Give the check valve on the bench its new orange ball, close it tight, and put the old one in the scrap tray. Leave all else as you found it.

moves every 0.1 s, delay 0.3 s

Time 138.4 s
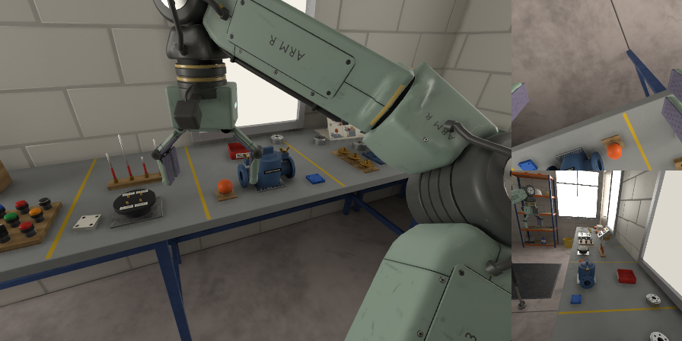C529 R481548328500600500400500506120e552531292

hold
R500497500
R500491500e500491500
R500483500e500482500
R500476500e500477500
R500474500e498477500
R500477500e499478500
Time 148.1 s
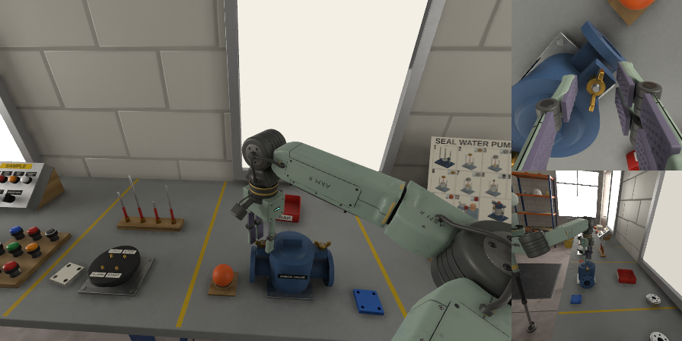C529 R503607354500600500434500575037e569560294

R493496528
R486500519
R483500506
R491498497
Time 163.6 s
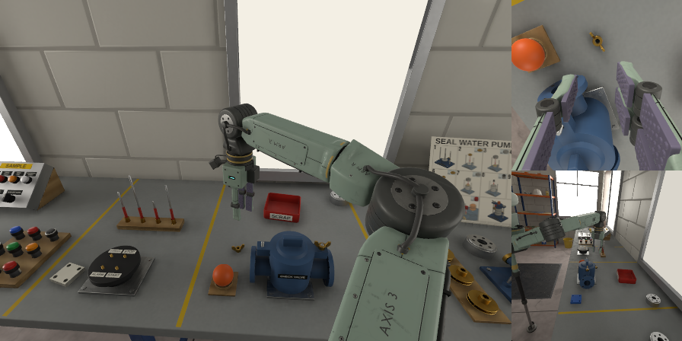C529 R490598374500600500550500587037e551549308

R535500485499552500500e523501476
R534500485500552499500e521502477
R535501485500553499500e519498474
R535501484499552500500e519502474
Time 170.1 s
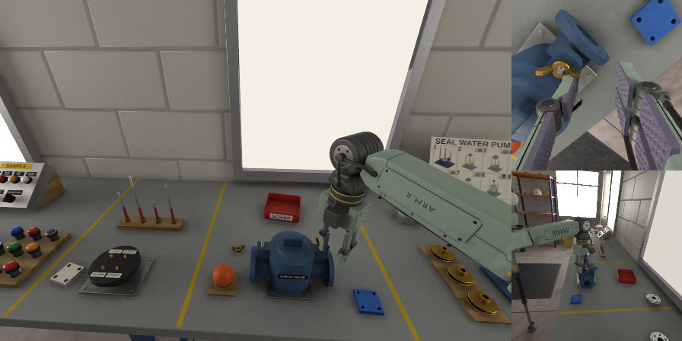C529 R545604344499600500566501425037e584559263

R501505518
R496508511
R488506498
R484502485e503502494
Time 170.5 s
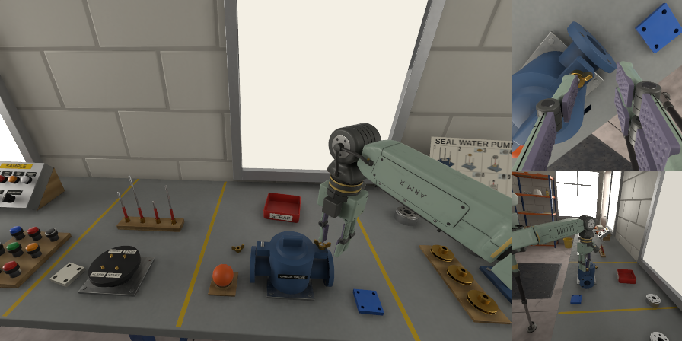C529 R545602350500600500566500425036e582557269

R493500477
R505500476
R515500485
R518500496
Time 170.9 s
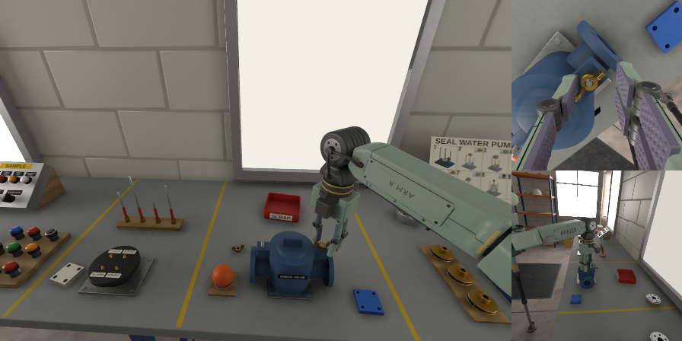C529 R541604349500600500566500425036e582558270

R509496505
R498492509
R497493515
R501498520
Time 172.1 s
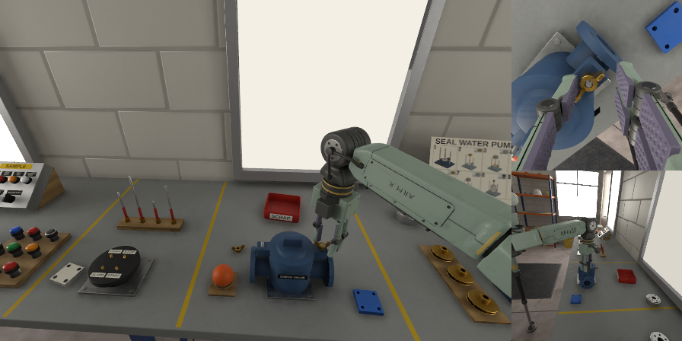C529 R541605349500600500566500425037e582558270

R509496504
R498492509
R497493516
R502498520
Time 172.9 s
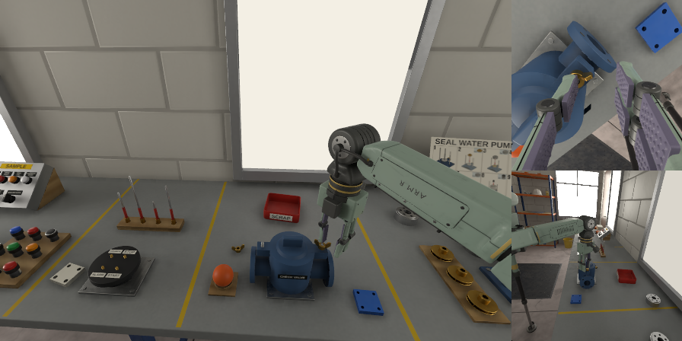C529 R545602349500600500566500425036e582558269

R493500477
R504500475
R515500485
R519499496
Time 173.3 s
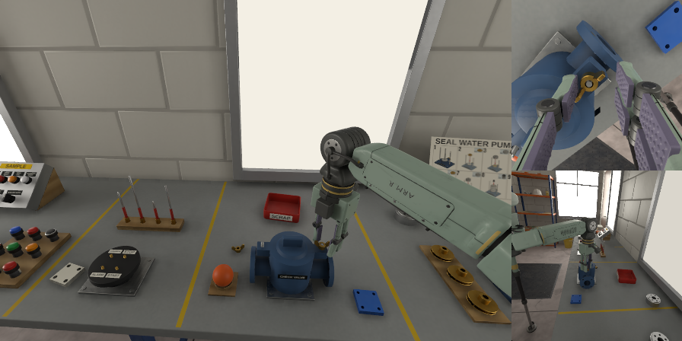C529 R541605349500600500566500425036e582558270

R510496506
R498493509
R497493516
R501498520
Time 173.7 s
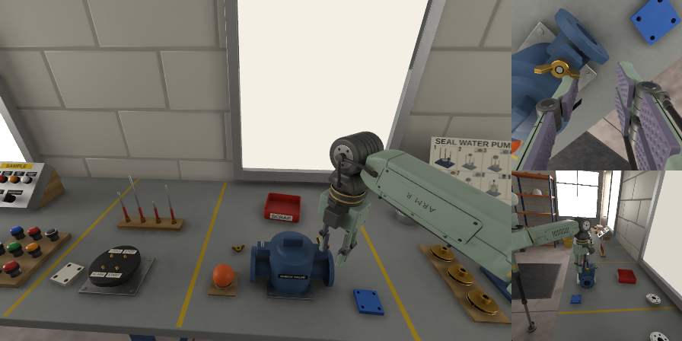C529 R545604343499600500566501425037e584559263

R500505519
R496508511
R489505498
R485502485
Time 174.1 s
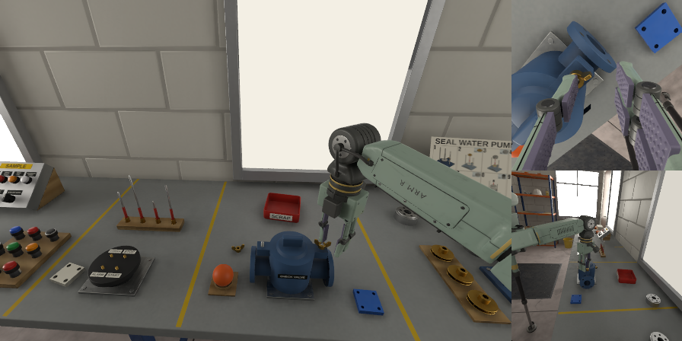C529 R545602349500600500566500425036e582558269

R492500477
R504499476
R515501485
R519500496
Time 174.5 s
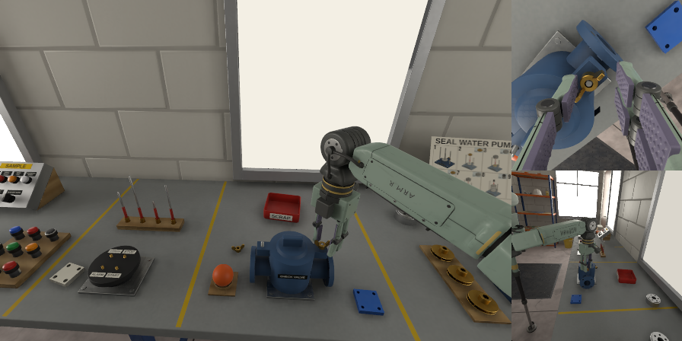C529 R541604349500600500566500425037e582558270

R511496505
R498493509
R497493516
R502497520
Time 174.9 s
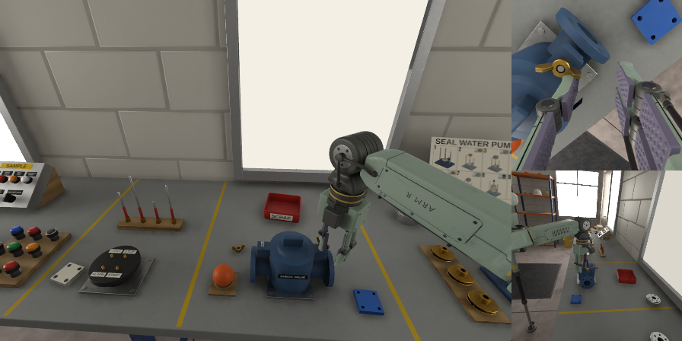C529 R545604344500600501566501425037e584559264

R503500514
hold
hold
R500500500
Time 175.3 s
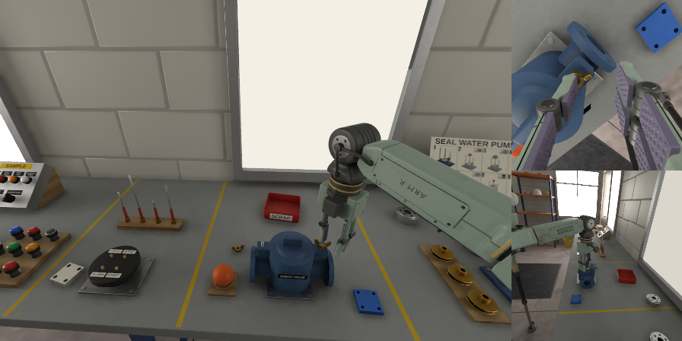C529 R545602349500600500566500425036e582557269

R500501501
R498505504
R495508506
R488506498
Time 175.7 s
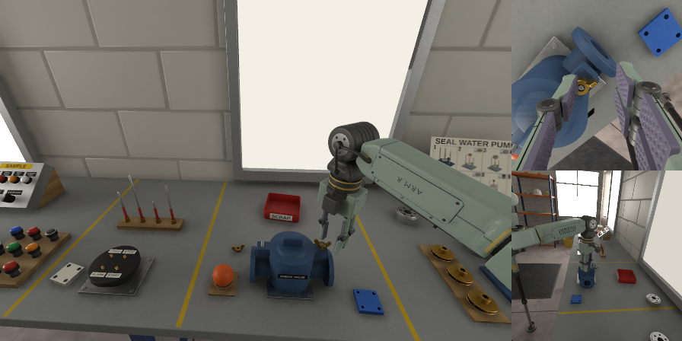C529 R545602351500600500566500425036e581557270

R484502486
R493499477e506502484
R505499476
R516501485
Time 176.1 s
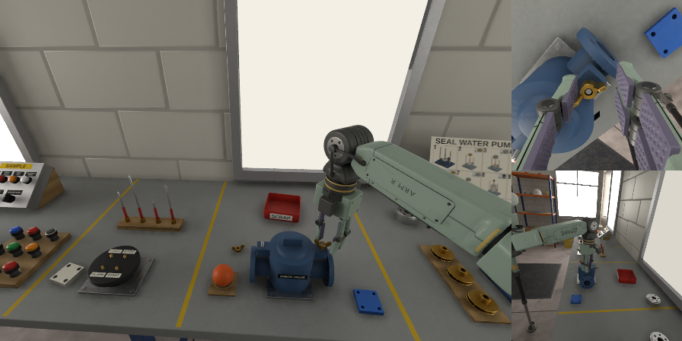C529 R542604351500600500566500425036e581558271

R519500497
R510496505
R498493509
R497493516
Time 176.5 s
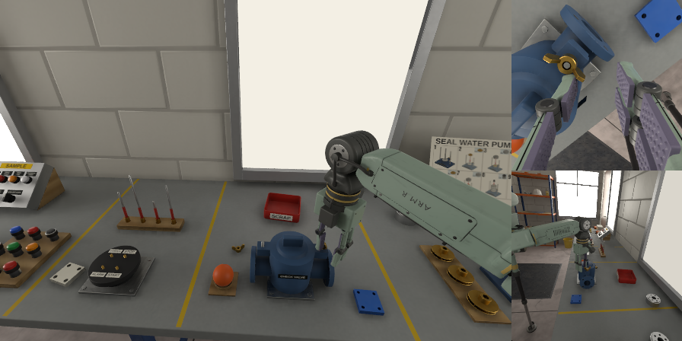C529 R542604343499600501566501425037e584559264

R501498520
R501504518
R496508512
R488506498
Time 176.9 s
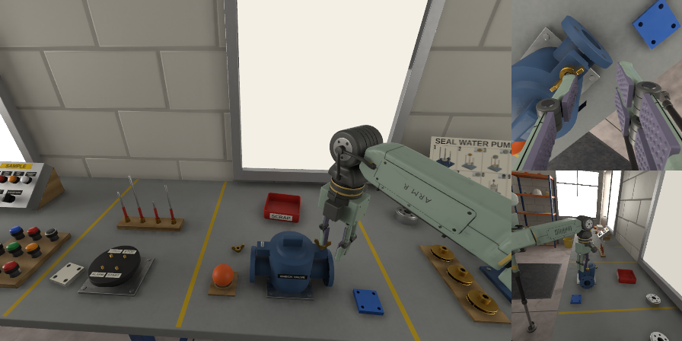C529 R544602347500600500566500425036e583558267

R485502485
R493499477
R504499476
R515501485
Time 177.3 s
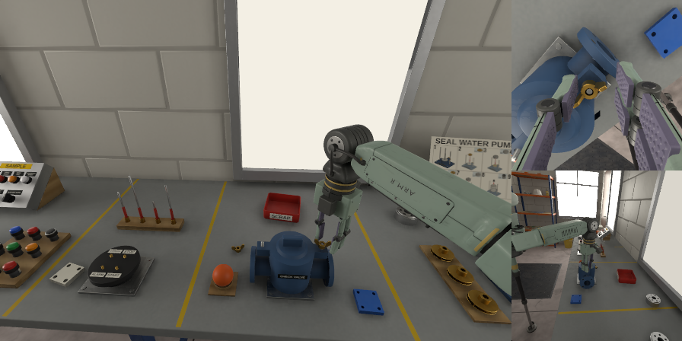C529 R542604351500600500566500425036e581558271

R519500496
R510496505
R498493509
R497493516
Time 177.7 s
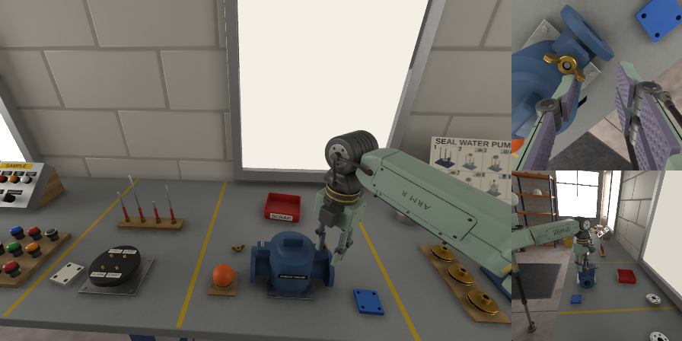C529 R542604343500600501566501425037e584559264

R502497520
R501504519
R496508511
R489506496
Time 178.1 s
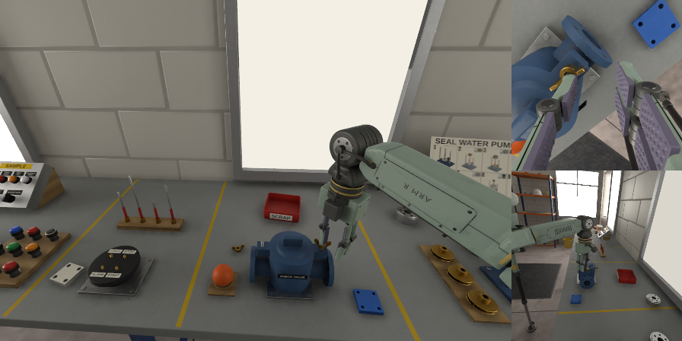C529 R544602347500600500566500425036e582557267

R485502485
R490500484e504502491
R496499491
R500500505
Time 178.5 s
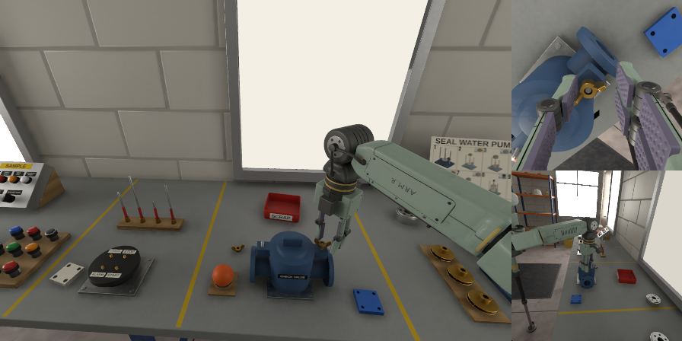C529 R542604351500600500566500425036e581558271

R500501517
R500505516
R501509507
R501507501
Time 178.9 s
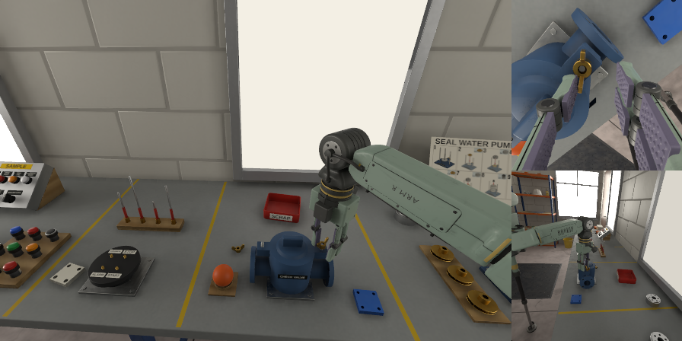C529 R540604348500600500566500425036e582559269

hold
R500500500
R500500500500500500478
hold
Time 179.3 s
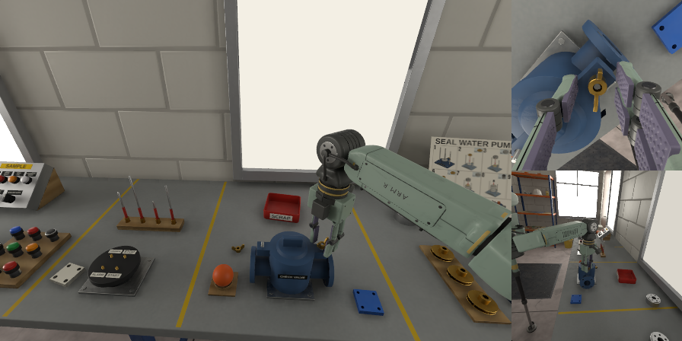C529 R540606352500600500566500425036e581560273

hold
hold
hold
hold
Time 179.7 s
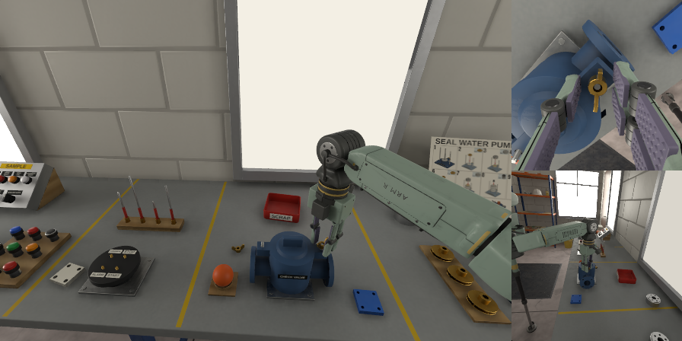C529 R540607352500600500566500425027e581560273

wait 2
R500488500
R503477501500497500500
R515474507500481500500
R528478514500464500500
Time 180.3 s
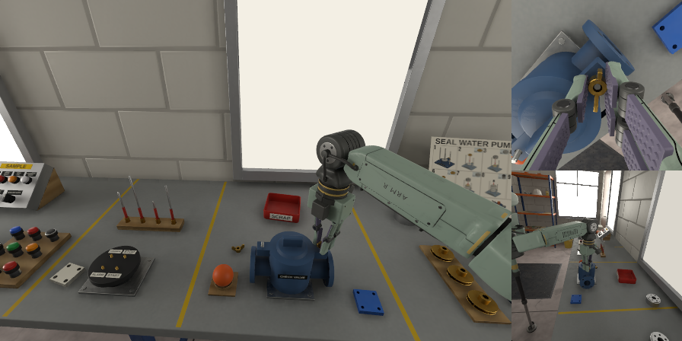C529 R540607352500600500566500425016e581560273

R539489520500454500500
R543501522501452500500
R540517519501451500500e500507505
R533531516501451499500e501507503
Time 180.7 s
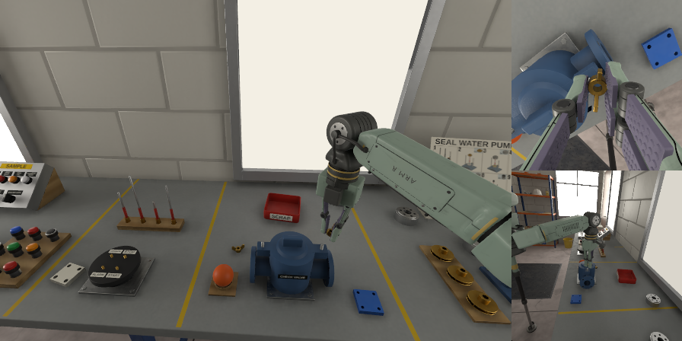C529 R546597355500600500584500445016e580558274

R520542510501451499500e503510499
R508549504501453499500e506518497
R502553501501463500500
R500551500500475500500
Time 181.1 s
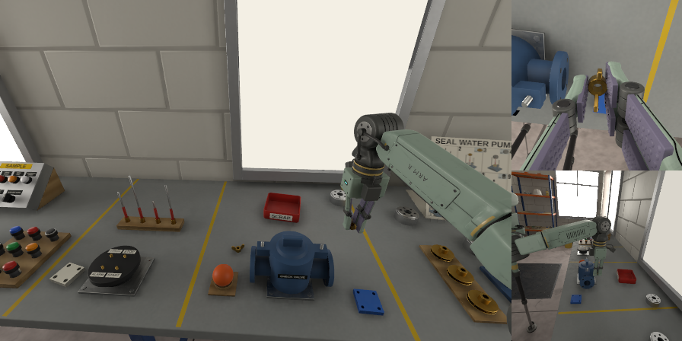C529 R563602363499600500599501514016e580562277

R500543500500488499500
R500536500
R500527500
R500519499
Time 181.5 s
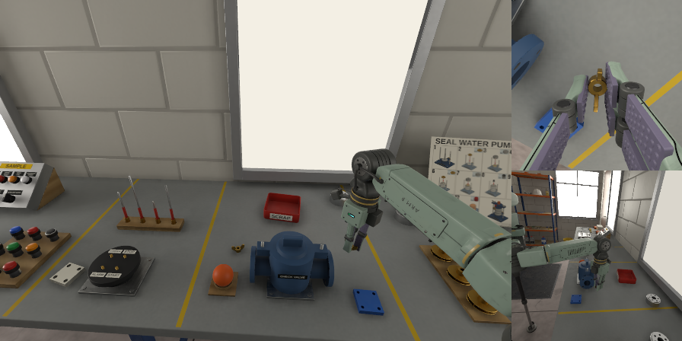C529 R565624364499600500577501563016e582571276

R500511499
hold
hold
R500500500500500500510
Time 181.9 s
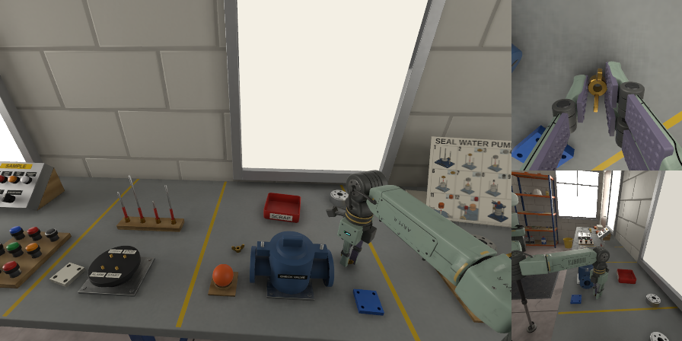C529 R565636364500600500575500566016e583577276

hold
hold
hold
hold
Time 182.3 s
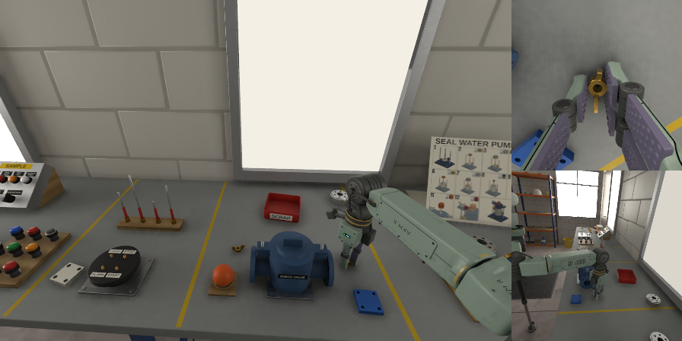C529 R565637364500600500575500566017e583578276

hold
R500494501
R500482501
R500467500500500500508
R500457499
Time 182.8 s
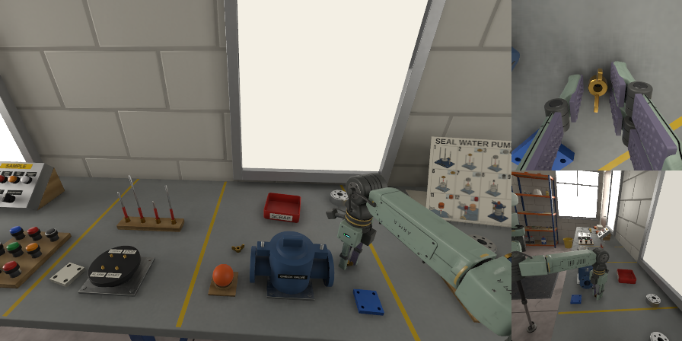C529 R565637364500600500575500566026e583578276

R500450500500497500500
R500449500500491501500
R498451500500486501500
R494450499500483500500
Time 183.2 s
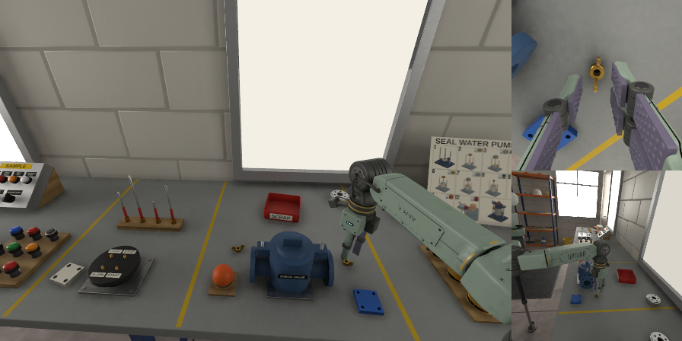C529 R565624364500600500575500566031e583571276

R484455496500482499500
R471466492499483500500
R461478490499483500500
R454489489500482500500
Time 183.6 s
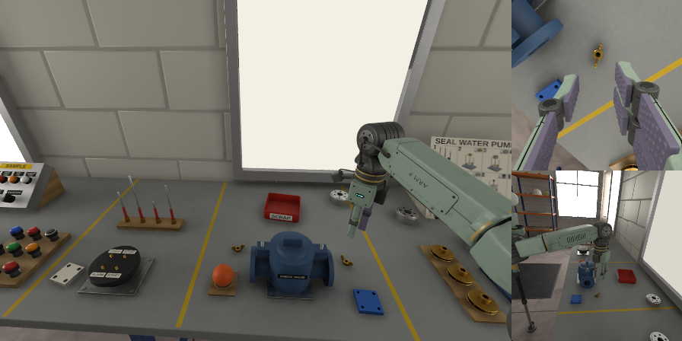C529 R564603364500600501562500579034e580561277

R452497487500482500500
R450500487500482501500
R451502488499482501500
R452505488499483500500
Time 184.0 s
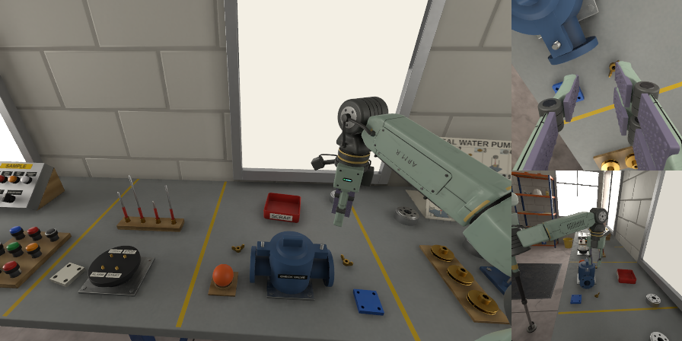C529 R549592360500600500540499592034e578556278

R463513490500486500500
R479524495500492501500
R491529498
R498526499
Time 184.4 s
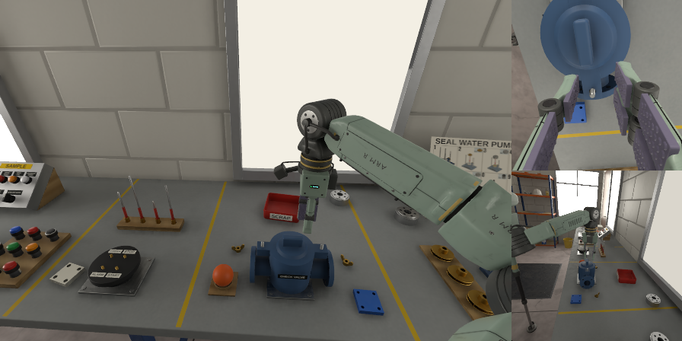C529 R527593355500600500514500599034e575556282

R500516500500500500500
R500507500
hold
hold
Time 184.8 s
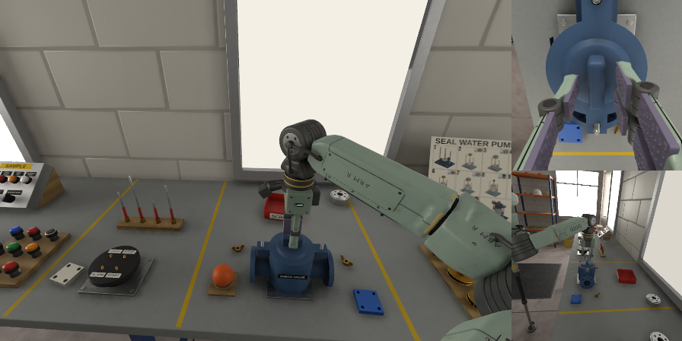C529 R522603353500600500506500600034e576561284

R500500500500500500466
hold
hold
hold
hold
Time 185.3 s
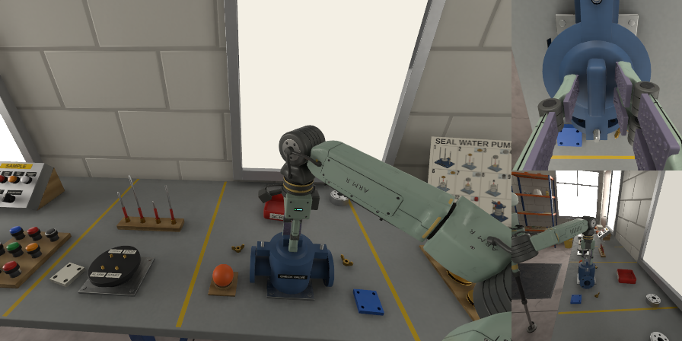C529 R522605353500600500506500600034e577562284

hold
hold
hold
hold
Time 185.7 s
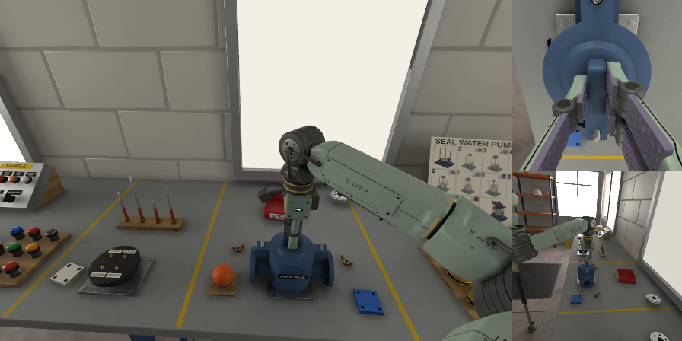C529 R522605353500600500506500600016e577562284

hold
R500488500
R501476501
R504463505
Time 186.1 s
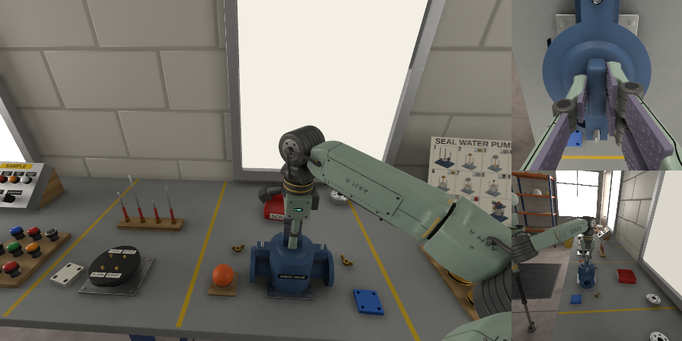C529 R522605353500600500506500600016e577562284

R508457511
R519467525
R525487535
R529498541
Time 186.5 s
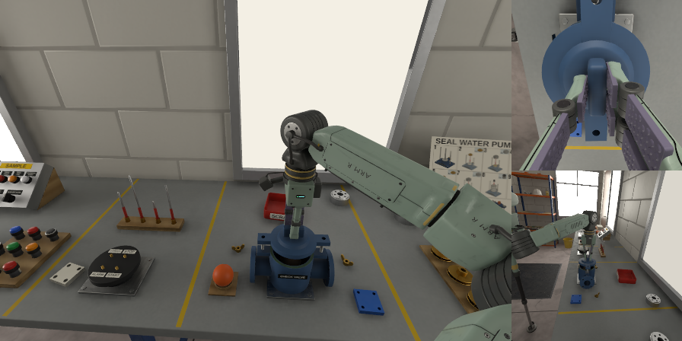C529 R523595354500600499506501600016e575558284

R529499542
R529499540501500500500
R528503539
R524516535
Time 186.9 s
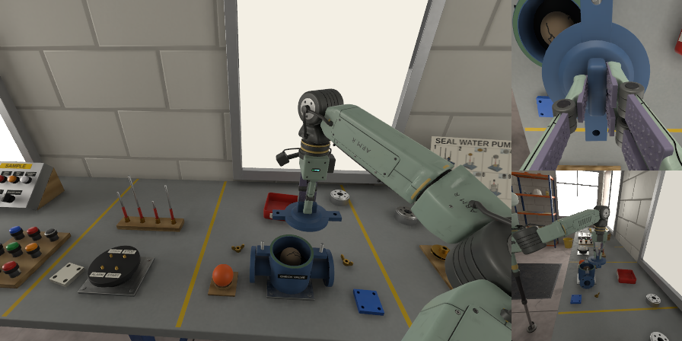C529 R533590369500600499506501600016e570555290

R518529527
R511541515
R504546506
R500548500
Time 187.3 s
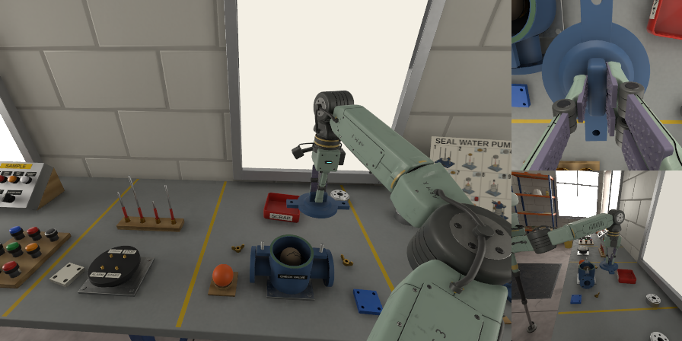C529 R544595385499600499506501600016e564558300

R499545499
R500540499
R500532500
R500523499
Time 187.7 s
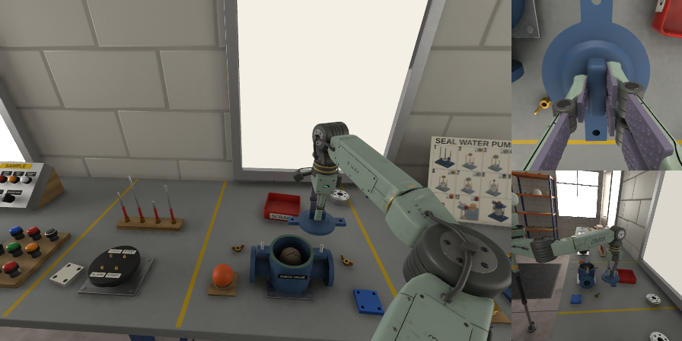C529 R546616388500600500506500600016e566568301

R500516499
R500506499
hold
hold
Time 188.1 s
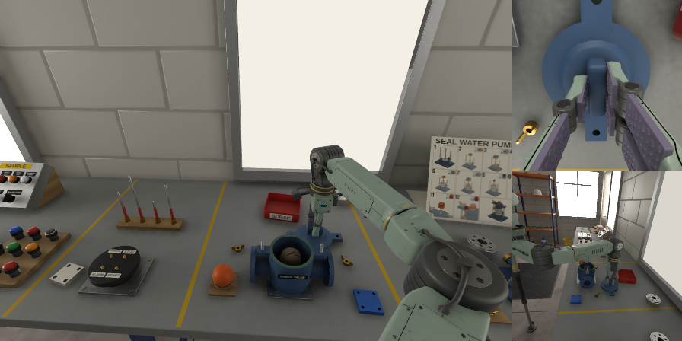C529 R546630388500600500506500600016e568575300

R499501500500500500512
hold
hold
hold
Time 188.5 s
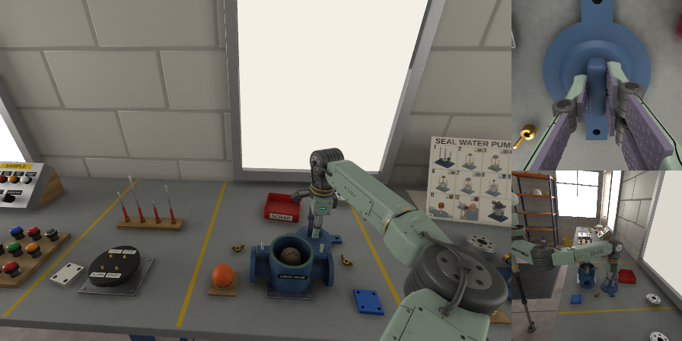C529 R546631388499600500506500600016e568577300

R501494500
R501482500
R500469500500500500532
R500460499
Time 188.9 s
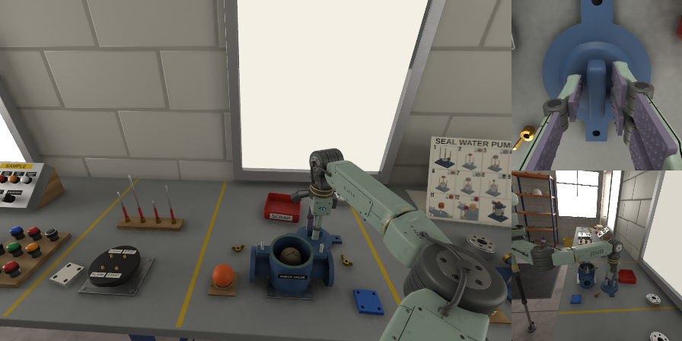C529 R546631388499600500506500600028e568577301

R499453498
R496452495
R490459487
R483469476
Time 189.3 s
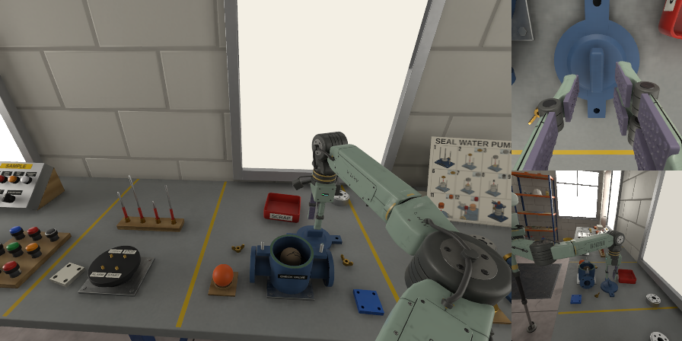C529 R546617388500600500506500600038e567571301

R477481467
R474492462e513484475
R471499459
R472501459
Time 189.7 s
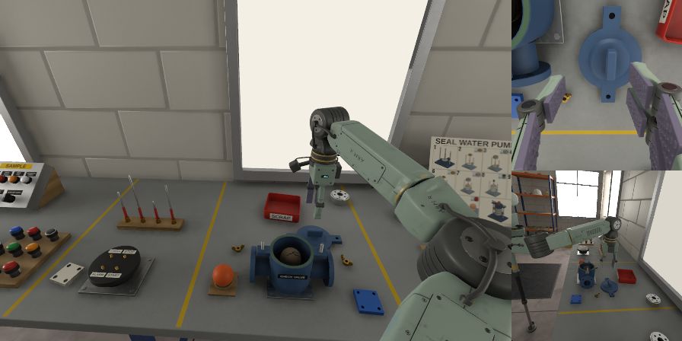C529 R541601381500600501506500600060e567562298

R473501462
R475502466
R481507473
R488515482
